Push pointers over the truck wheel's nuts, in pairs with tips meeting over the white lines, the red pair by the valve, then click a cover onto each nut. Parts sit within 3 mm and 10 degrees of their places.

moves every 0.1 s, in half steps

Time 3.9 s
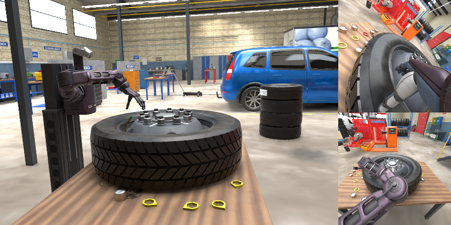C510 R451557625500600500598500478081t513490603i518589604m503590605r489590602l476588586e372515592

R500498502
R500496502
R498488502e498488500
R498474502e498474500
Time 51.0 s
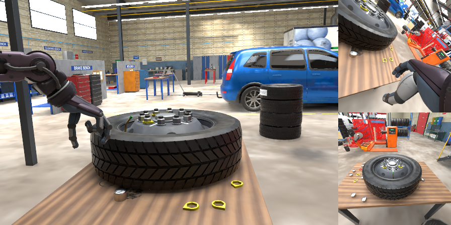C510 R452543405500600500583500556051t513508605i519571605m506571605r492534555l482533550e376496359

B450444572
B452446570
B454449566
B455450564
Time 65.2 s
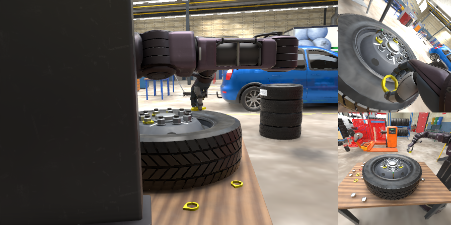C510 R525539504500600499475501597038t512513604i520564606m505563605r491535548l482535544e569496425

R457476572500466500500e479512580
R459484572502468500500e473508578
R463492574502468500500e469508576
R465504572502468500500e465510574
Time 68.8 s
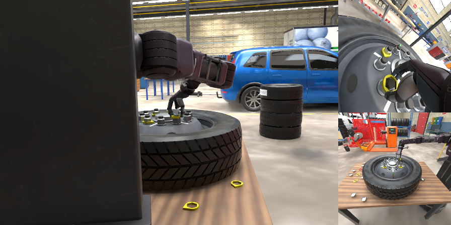C510 R507555546500600500422501563037t512514604i520564605m506562605r492536547l482535543e540509469

R498520498
R498520498
R498520498
R498516498
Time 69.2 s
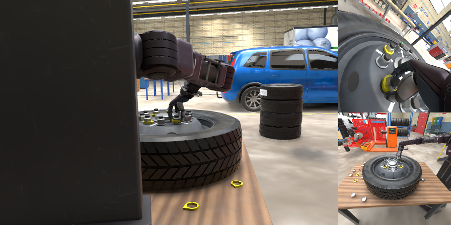C510 R507560546500600500422500563037t512514604i520564605m506562605r492536547l482535543e540511469

R498510498
R498506498
hold
hold
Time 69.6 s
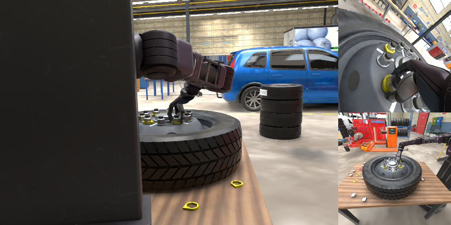C510 R507561546500600500422500563037t512513604i520564605m506562605r492536547l482535543e539512469

R498500498t501506499i500496499m500497499
R498498498t500501500i500500501m500500501
Rt500498500i500502500m500502500
R500498496t500496500i500504500m500505500
Rt500494500i500507499m500508499r500500501l500500501
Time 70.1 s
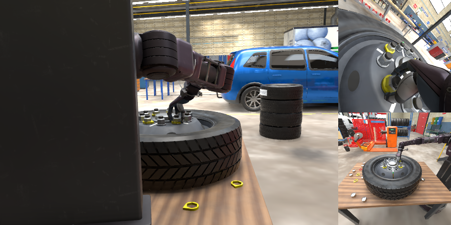C510 R507561546500600500422500563042t512511604i520566605m506565605r492536547l482535543e540512469

Rt501496500i500505500r500500503l501498502
Rt501499500r500499503l501499504
Rm500501500r500498505l500499503
Rr500499503
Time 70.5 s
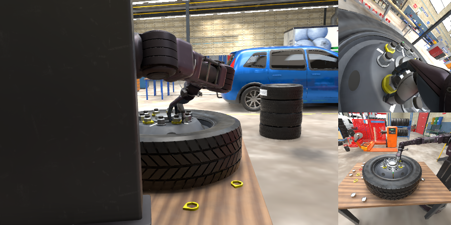C510 R507561546500600500422500563051t512508604i520571605m506571605r492535551l482533546e540512468

R498490498r500500503l500500501
R498476498r500500502l500500501
R498460494
R498444488r500500501l500500501e518470492
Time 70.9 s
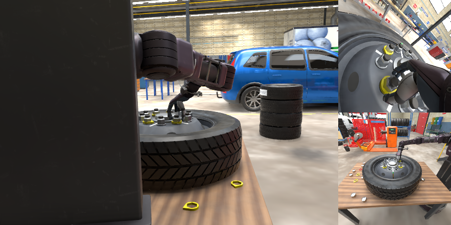C510 R507557545500600500422500563051t512508604i520571605m506571605r492534554l482533548e541510468

R502444464500502500500r500500501l501500501e540468472
R505460426500504500500l501500501
R509480398500504500500t500498500i500502500m500502500l500500501
R511492386500506500500r500499501l500500501
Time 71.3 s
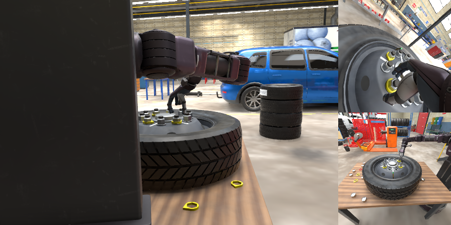C510 R508549533501600500423500564051t512508604i520571605m506571605r492534555l482533549e552505458

R509498388498506502500t500498500l500500501
R509502388498504502500
R509504390496504502500
R509504390496504502500
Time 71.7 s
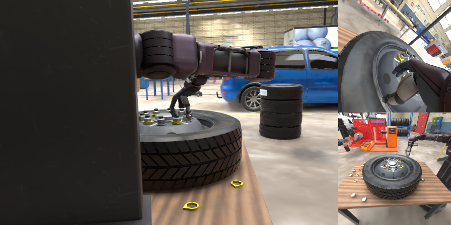C510 R511549511500600500426500567054t512506604i520573605m506573605r492533556l482533550e564502441

R509504388496506502500
R509504388496506502500
R509510388496506504500
R509518392496504504500
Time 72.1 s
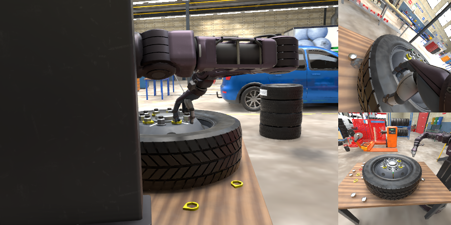C510 R513550488499600498429500570054t512506604i520573605m506573605r492533556l482533550e570496422

R507536398498506502500e507466418
R507556408498506500500e503474432
R505572422498506500500e500488456
R505586436500508500500
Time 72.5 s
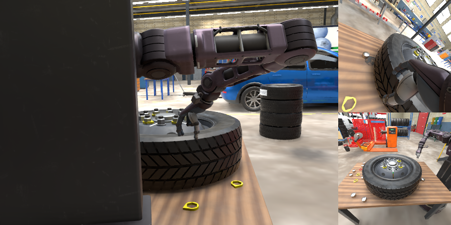C510 R515560470498600498432500573054t512506604i520573605m506573605r492533556l482533550e571490408

R503594448502508498500
R502600456502506498500
R500600464502504496500
R498596472502504496500
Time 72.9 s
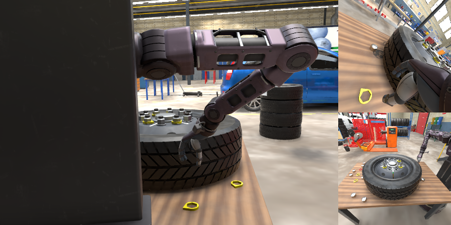C510 R516580460498600499436500577055t512506604i520573605m506573605r492533556l482533550e571495409

R500590476
R500578482500502498500
R500568486
R498552492
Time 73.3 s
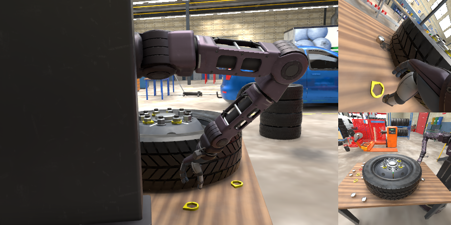C510 R516596456500600500437500577055t512506604i520573605m506573605r492533556l482533550e570502420

R496536496
R496520500e496514508
R498512502
hold
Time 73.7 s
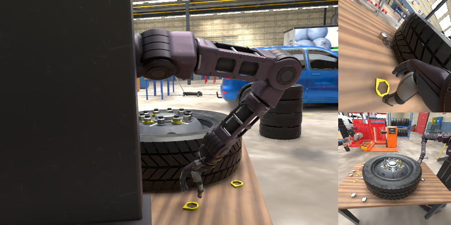C510 R516602456500600499437500578055t512506604i520573605m506573605r492533556l482533550e569505423

R498500502502502500500
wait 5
R498500502
hold
R498500502
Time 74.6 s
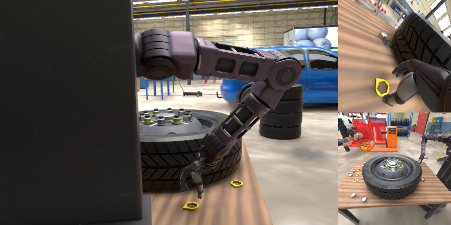C510 R516602456500600500438500578055t512506604i520573605m506573605r492533556l482533550e569505424

hold
hold
R498512502
R498524502
R498536502
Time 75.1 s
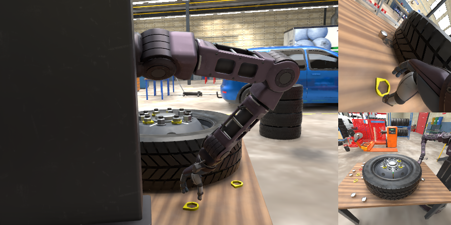C510 R516605456500600500438500578055t512506604i520573605m506573605r492533556l482533550e568507425

R498538502
R498536500498500498500
R500528500t500507500i500494500m500494500
R498520500t500513500i500488500m500488500
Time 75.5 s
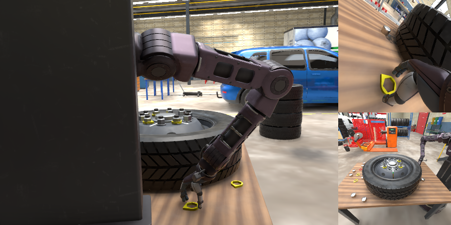C510 R516612457500600499438501578052t512507604i520571605m506572605r492533556l482533550e566512429

R498512500i500489500m500488500
Rt500511500i500489500m500489500
Rt501503500i500499500m500502500r500500499
R500502500500500500500t501507499i499498499m499501499r500500497l500500498
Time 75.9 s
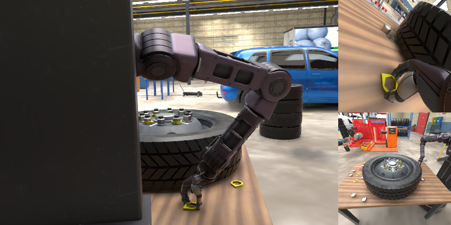C510 R516613457500600500438501578038t512513605i520564606m506562606r492533556l482533550e566513429

Rl501500498
Rt501510498i499493499m500496499
Rt501509499r500500498l501500498
hold
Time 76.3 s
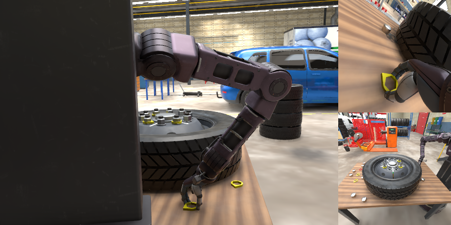C510 R516613457500600500438500578038t512514604i520565605m505563605r492533552l483533547e566513429

R498494500
R498484500r500500498l500500498
R498466500
R498448500
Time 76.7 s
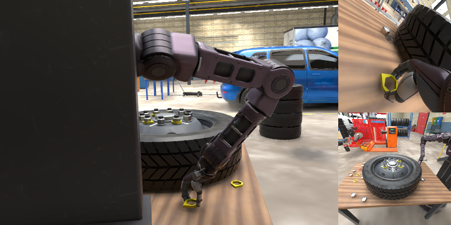C510 R516609457500600500438500578038t512513605i520565605m506563605r492533550l482533545e567511428

R498430504
R496416510500502500500r500501499l500501499
R494406516
R492404520500502500500
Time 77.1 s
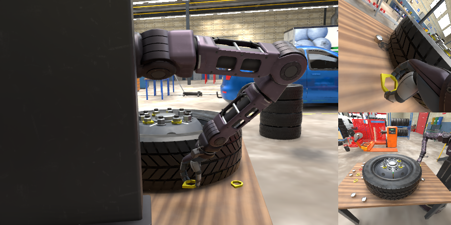C510 R515592459500600500439501579038t512513605i520565605m506563605r492534549l482534544e570501419

R492404524500502500500
R490406528500502500500r499501499
R490408530500502500500
R490410534500504500500
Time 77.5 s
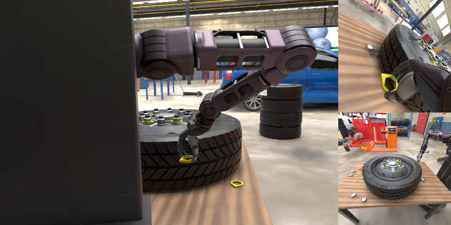C510 R514573465501600500440500580038t512513605i520564605m506563605r491535548l482534544e571494410

R490414538500506500500
R490418548500510500500
R493426558500514500500
R493434570500518502500
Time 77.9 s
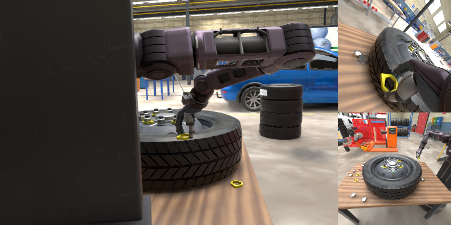C510 R513558473501600500445500583038t512513605i520564605m506563605r491535548l482534544e571492410

R493448580500524500500
R495464588500528500500
R493476594500532500500
R487484596500534500500
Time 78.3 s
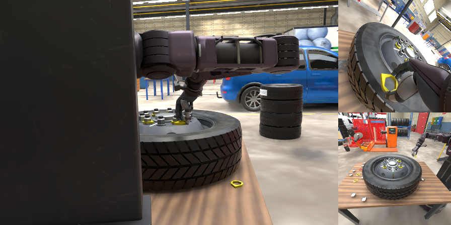C510 R512549493500600499464501593038t512513605i520564605m506563605r491535548l482534544e570496423

R479488596500534498500
R473490594502536498500
R467490590502536500500e459514594
R463492590502536500500
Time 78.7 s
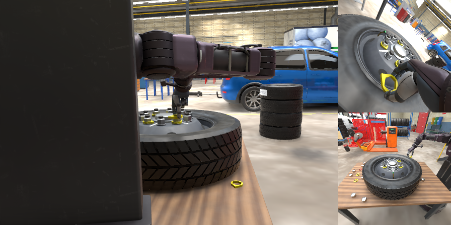C510 R506547511499600499488501599038t512513605i520564605m506563605r491535548l482534544e563502443

R459492588502536498500
R453494586502536498500e435506591
R451496584502534498500e427486589
R451498584502534498500e421468585
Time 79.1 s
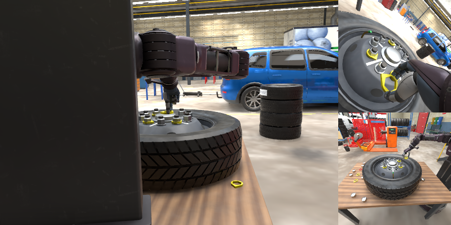C510 R497546529500600499512501599038t512513605i520564605m506563605r491535548l482534544e550502461

R455502578502532498500e421462575
R461506566502528498500e429466559
R472512548502522498500e444476541
R482514530502514500500e462488526
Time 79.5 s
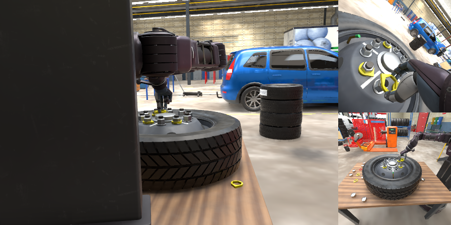C510 R491547541500600499529501596038t512513605i520564605m506563605r491535548l482534544e535495474

R490514516502508500500e480494514
R496512504
R498506500
hold
